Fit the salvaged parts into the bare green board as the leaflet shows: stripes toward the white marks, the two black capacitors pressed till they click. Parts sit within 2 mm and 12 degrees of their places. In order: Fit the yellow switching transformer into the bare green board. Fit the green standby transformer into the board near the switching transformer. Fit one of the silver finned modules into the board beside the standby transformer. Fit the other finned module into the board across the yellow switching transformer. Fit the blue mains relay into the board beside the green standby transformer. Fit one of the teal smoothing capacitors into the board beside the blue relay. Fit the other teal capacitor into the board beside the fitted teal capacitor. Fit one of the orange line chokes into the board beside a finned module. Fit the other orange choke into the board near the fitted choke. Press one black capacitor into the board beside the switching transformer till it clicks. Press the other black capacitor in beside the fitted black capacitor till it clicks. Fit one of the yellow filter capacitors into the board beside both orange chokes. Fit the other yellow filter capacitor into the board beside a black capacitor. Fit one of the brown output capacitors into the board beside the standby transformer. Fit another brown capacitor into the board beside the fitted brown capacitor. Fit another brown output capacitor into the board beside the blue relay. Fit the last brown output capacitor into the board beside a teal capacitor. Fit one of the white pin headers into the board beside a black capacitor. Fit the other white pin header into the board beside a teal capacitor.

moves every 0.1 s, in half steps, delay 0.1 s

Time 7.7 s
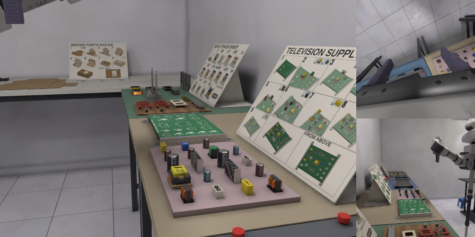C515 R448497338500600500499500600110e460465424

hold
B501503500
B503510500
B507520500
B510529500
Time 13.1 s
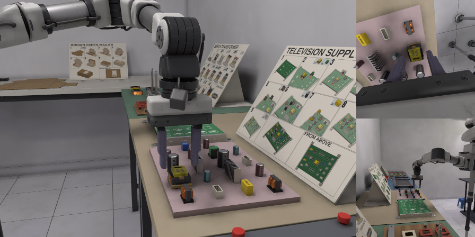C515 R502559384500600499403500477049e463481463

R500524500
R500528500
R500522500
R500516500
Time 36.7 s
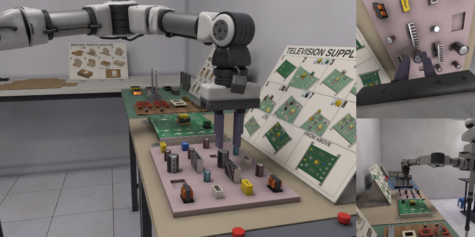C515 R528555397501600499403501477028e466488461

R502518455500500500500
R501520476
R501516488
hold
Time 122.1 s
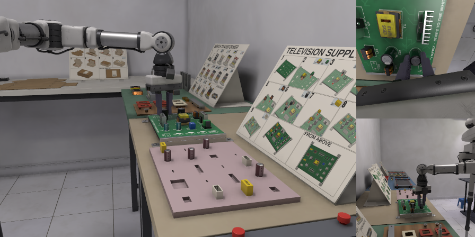C515 R490561495501600499413501450023e400498497

R500502500
R500498500
R500496500
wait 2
R500496500500500500510
R500496500500500500509
hold
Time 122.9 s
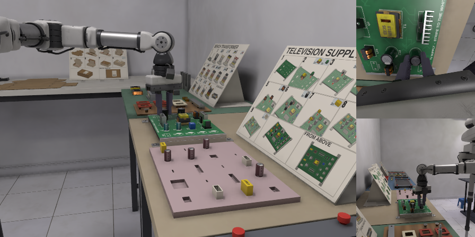C515 R490561495502600499413501450023e400498497

hold
hold
hold
hold
hold
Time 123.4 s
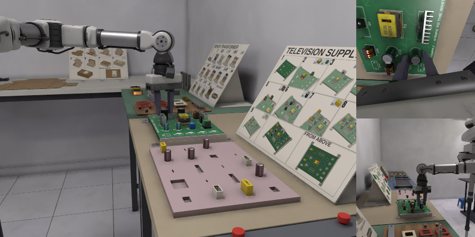C515 R490560495501600499413501450032e400498497

R500488498
R501476494
R501468478500502500500
R502470455500504500493
R503478425500508500500
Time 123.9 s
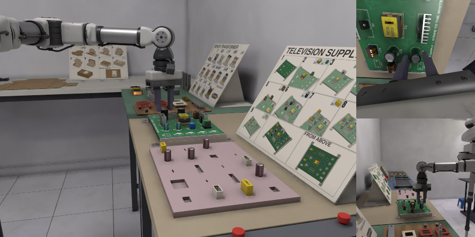C515 R490556492501600499413501451032e400495497

R504490400500512500500
R504498382500514500500
R505500372500516500500
R506498368500518500500
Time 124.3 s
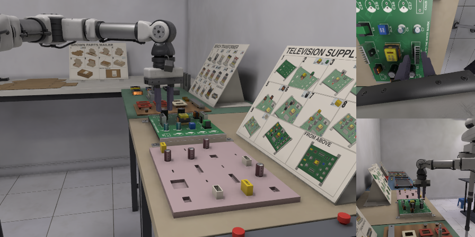C515 R491554471501600500409501458025e405493496

R506498368500520500500
R504500374498518500500e562502488
R504500384498516502500e565506486
R502500400498512502500e561508485
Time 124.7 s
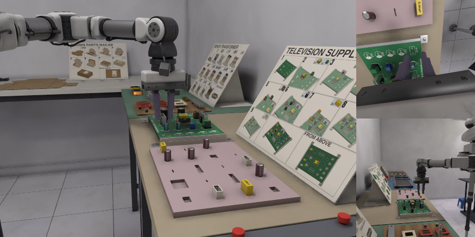C515 R491554446501600500405501470025e417493494

R503500416500510500500
R502512439500508500500
R502522457
R501532476498502500500
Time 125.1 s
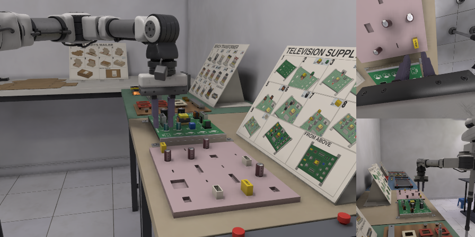C515 R492555430500600500403500477025e427494491

R501534486
R499528496
R500516500
R500506500
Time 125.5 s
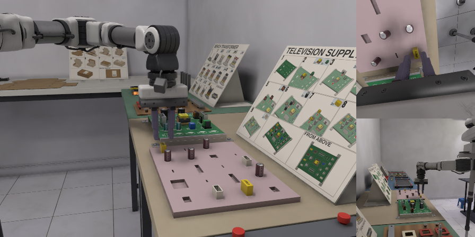C515 R492561428501600499403500477025e428497491

R500502500
hold
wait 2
R498506500
R498512502502502500500
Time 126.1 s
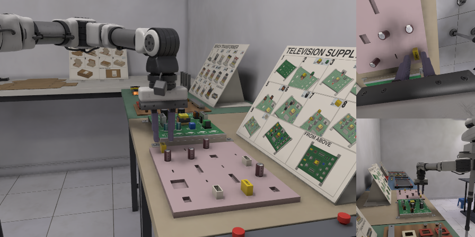C515 R492561428501600499403500477025e428497491

R498520502
R500522500
R500520500
R500514500
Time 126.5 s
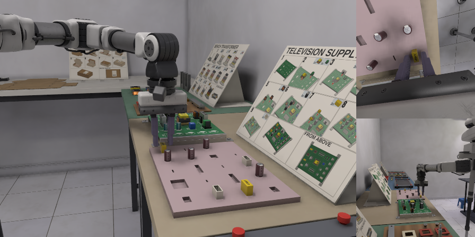C515 R492565428500600500402500478025e428499491

hold
hold
R500500500
R500500500500500500475
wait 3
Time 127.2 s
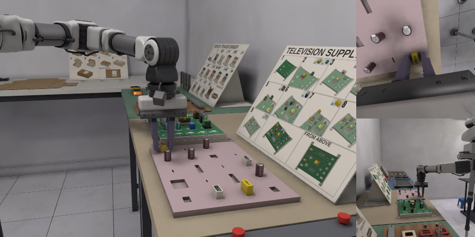C515 R492567428500600500402500478025e428499491

hold
hold
hold
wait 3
R500490500
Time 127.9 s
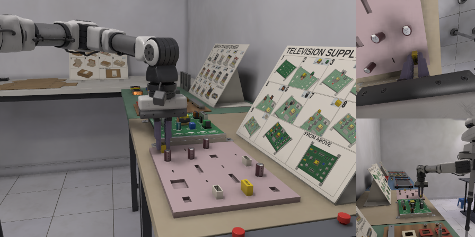C515 R492567428500600500402500478011e428499491

R500474500
R500448502500498500500
R501430504500494500500
R505432515500480500500
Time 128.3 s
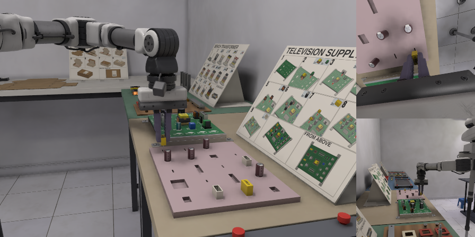C515 R492558428501600500403501476011e428494491

R509448531500462502500
R516472555500434502500
R521490579500414500500
R525500598500400498500
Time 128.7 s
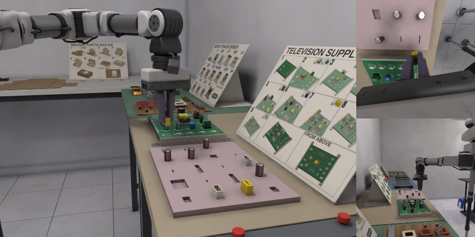C515 R495551438500600499420500440011e423490492

R528502609500394498500
R531500614500392500500
R533502614500392500500
R531502614502392500500
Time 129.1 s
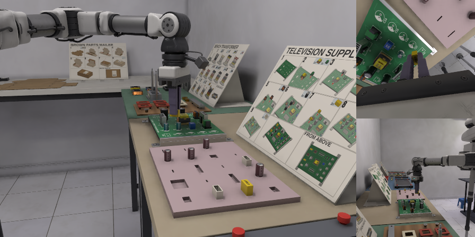C515 R501551460500600499482499402011e417489494

R531502616502392500500
R531502616502392500500e504504499
R531502614502392498500
R530502610502392498500
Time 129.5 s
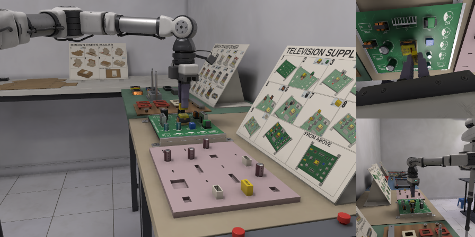C515 R507551484501600499554499416011e418489494

R529500605502394500500
R526502594502394500500
R524504583502396500500
R519504568502406498500
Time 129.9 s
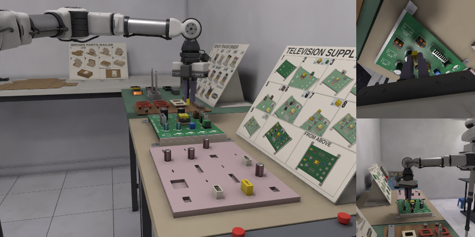C515 R512551503501600499597499475011e423489492

R515508553500420500500
R510520535500442500500
R507534522502460500500
R504542509502480500500
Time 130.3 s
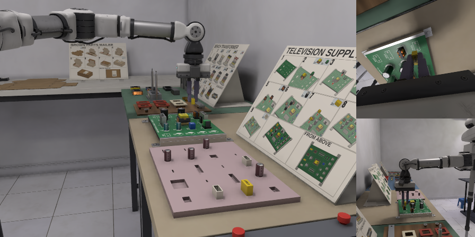C515 R515554512502600499598499519011e427491491

R502542502500492500500
R500530500
R500516500
hold
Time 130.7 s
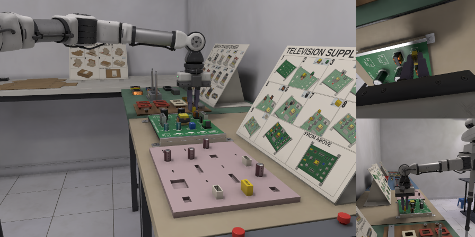C515 R515560512502600499597499522011e428494491

R500502500
hold
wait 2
R500502500502500498500
R500504502
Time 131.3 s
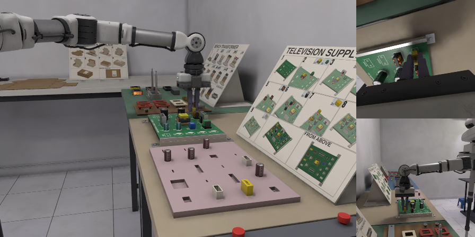C515 R515561512502600499597498522011e427495491

R500506502
R502508500500498500500
R502510500
R500510500
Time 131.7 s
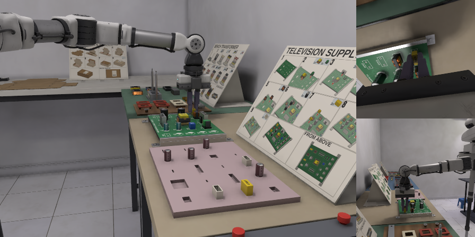C515 R515562512502600500597498523011e427495491

hold
hold
R500502500
hold
hold
R500502500500500500510
R500502500500500500509
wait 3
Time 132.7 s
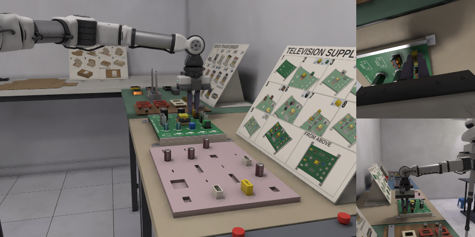C515 R515563512502600500597498523016e427496491

hold
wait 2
R500488500
R500476498
R502460490
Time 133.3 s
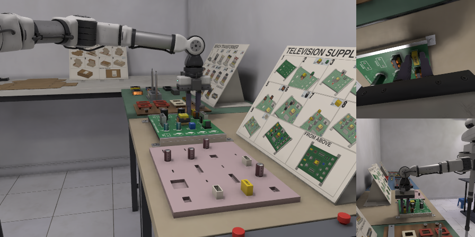C515 R515561512502600500597498523020e427495491

R503454478500500500505
R506462454
R510480428
R515494401
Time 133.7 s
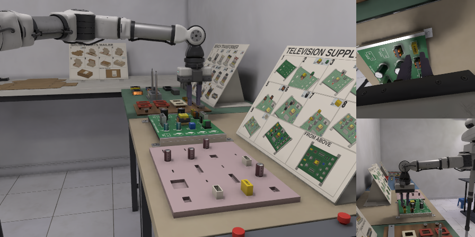C515 R516554506502600500597498523025e426490491

R517496383
R517498373
R517498371
R519500373
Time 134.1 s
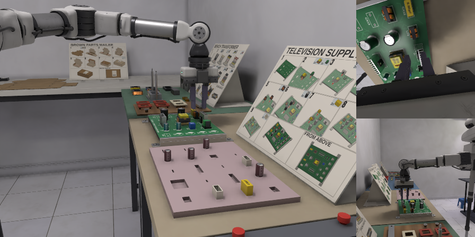C515 R519554483502600500597498523025e430487489

R519500373e539502482
R517500373e546502478
R515500370
R517498371
